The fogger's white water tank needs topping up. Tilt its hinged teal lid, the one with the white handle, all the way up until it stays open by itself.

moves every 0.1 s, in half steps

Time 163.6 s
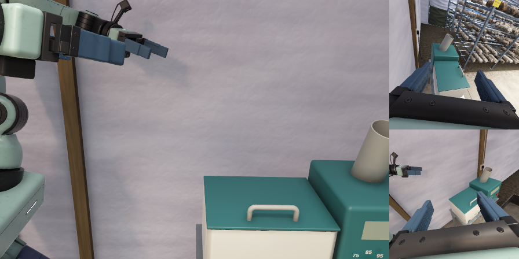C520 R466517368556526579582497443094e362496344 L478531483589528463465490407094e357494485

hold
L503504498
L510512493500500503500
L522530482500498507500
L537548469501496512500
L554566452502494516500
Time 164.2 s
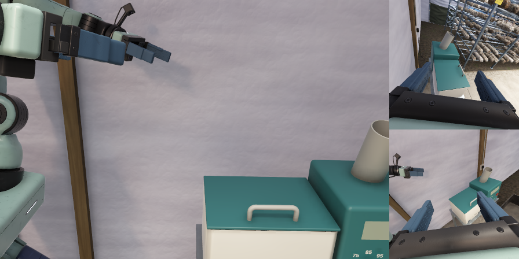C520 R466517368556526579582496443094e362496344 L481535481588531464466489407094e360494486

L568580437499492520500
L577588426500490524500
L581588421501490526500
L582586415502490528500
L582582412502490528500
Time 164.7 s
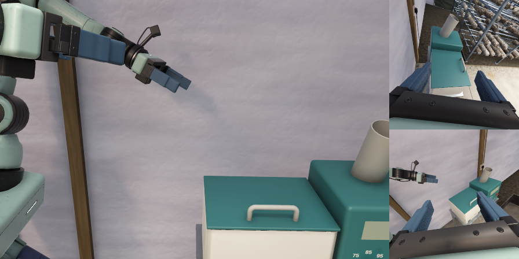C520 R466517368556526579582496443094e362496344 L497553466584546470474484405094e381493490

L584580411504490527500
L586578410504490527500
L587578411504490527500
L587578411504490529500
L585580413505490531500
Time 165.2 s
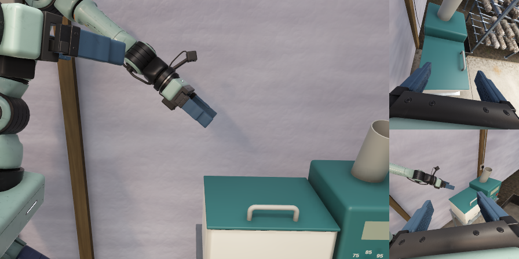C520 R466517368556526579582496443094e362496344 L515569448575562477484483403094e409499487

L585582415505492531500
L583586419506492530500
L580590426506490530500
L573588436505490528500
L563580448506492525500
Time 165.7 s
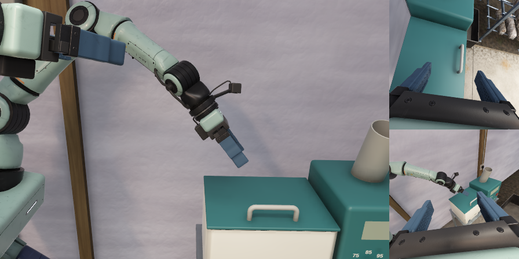C520 R466517368556526578582496443094e362496344 L532588432560579484494484401094e436515477

L549564462504494519500
L533546474504496512500
L518526487503498508500
L508512494
hold
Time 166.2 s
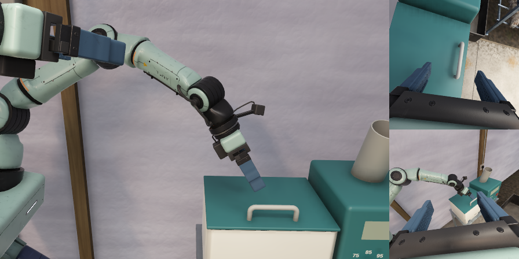C520 R466517368556526579582497443094e362496344 L539597426552585487498486401094e446526470

hold
hold
L514518488499500498484
L527540476499500498466
L540564467
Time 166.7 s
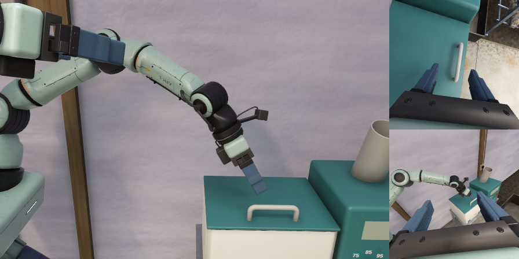C520 R466517368556526579582496443094e362496344 L541601424552585487498486401060e448529469

L547574466500500500483
L544572472
L538560478500500500496
L525540487
L514522492
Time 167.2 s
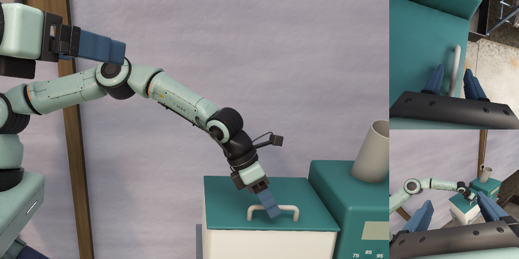C520 R466517368556526579582497443094e362496344 L549613419551585487498486401044e455544461

L508510497
hold
hold
L500500500500500500460
L500500500500500500460
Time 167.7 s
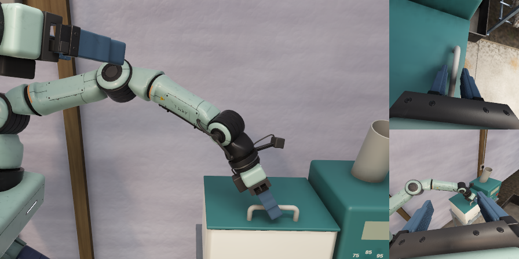C520 R466517368556526579582497443094e362496344 L550614419552585487498486401015e455545460

L500500500500500500470
hold
L499498498
L500494500
L498486501
L499470506499500498500
L500452510
L499426520
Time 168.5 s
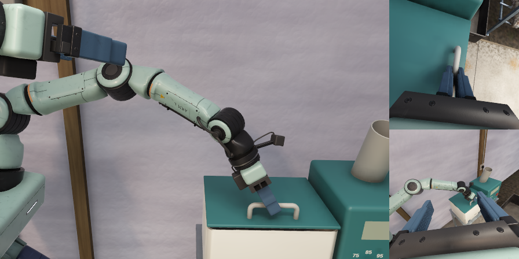C520 R466517368556526579582497443094e362496344 L550611420552585487499485401012e455543461

L500420527500500497500
L501410539500500497500
L500398552501500494500
L501394568501500494500
L501398578501500494500
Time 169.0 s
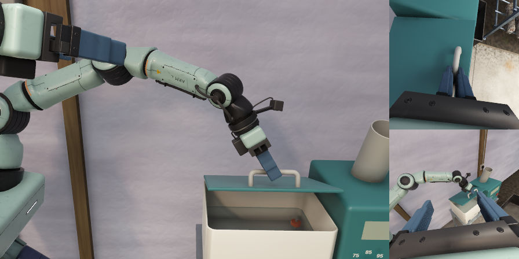C520 R466517368556526579582497443094e362496344 L550592428554583486499484401012e451535467

L500404590499500496500e471454545
L500412600501498494500e472458547
L502422609
L502434616502498496500
L501448622500498497500
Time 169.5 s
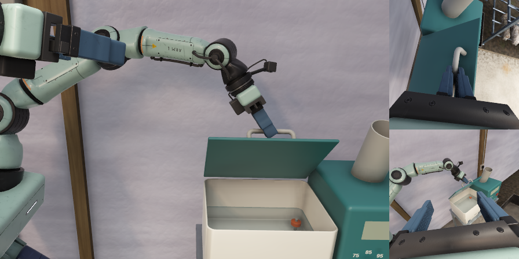C520 R466517368556526579582497443094e362496344 L551574447557581484498482402012e445527478

L501458629
L502472634502498499500
L500484635502498499500
L500498635500498497500
L499508630
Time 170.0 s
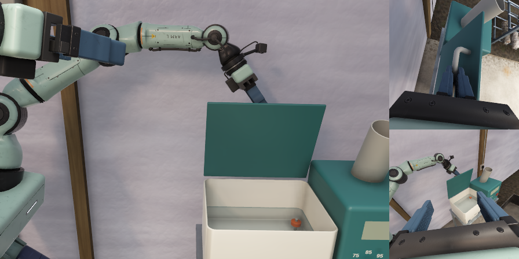C520 R466517368556526579582497443094e362496344 L551566473559579483498481402012e442527489

L500518620502498499500
L498524607
L498526587502498499500
L497524571e499526530
L497520551e500524524
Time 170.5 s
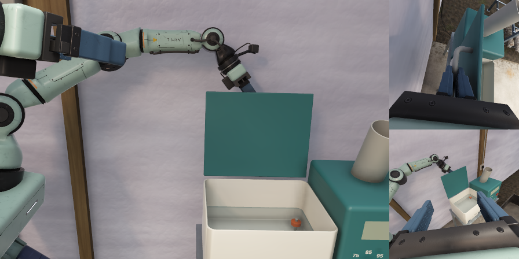C520 R466517368556526579582497443094e362496344 L551569493561577483497481402012e441532497

L495516535501498502500e501520519
hold
hold
hold
hold
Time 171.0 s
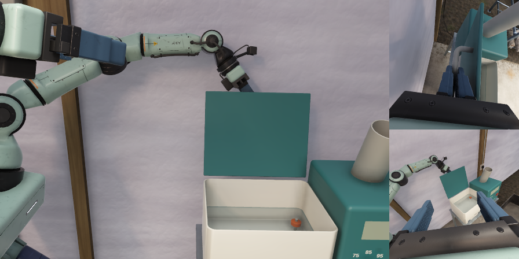C520 R466517368556526579582497443094e362496344 L551571497561577483498480402012e441535499

L496504505502498503510
L495504506502498503508
hold
hold
L498498501
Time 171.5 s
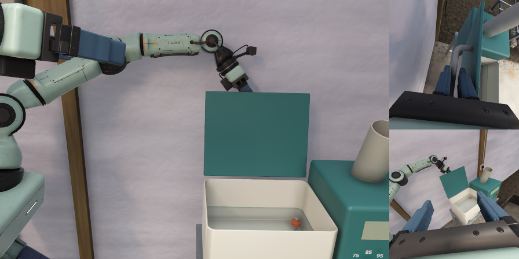C520 R466517368556526579582497443094e362496344 L551571498560578484499481402020e441535499

L490488503
L475470506502500499500
L460452509504500499500
L447430508510500500500
L438412502514500502500
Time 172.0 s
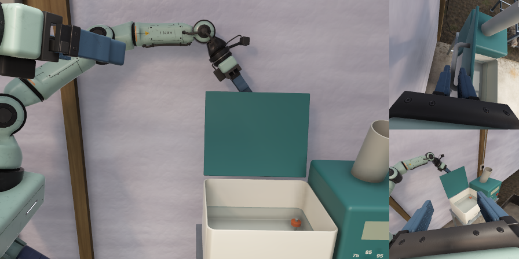C520 R466517368556526579582497443094e362496344 L544563499561578487499485401020e435528502

L436398486520500503530
L439392470522500504500
L446394452523500505540
L456404441521500505535
L467422443518500504533
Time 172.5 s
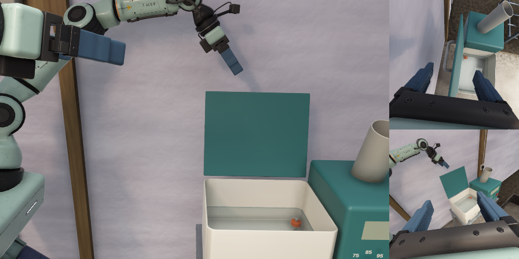C520 R466517368556526579582497443094e362496344 L533541491558581499499500400094e426514496

L478444455514500502500
L488466472
L494484487506500501500
hold
hold
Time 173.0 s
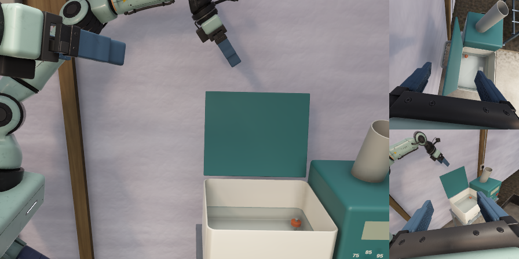C520 R466517368556526579582497443094e362496344 L530536486557582504499506400094e426511492

hold
hold
hold
L502500499
hold
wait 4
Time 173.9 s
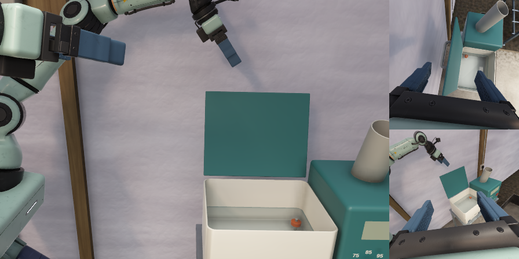C520 R466517368556526579582497443094e362496344 L531536486557582504499506400094e426511492

hold
hold
hold
hold
hold
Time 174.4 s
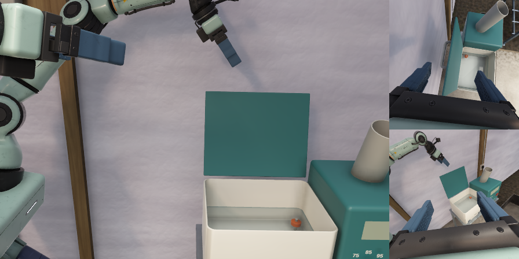C520 R466517368556526579582497443094e362496344 L531536486557582504499506400094e426511492

done
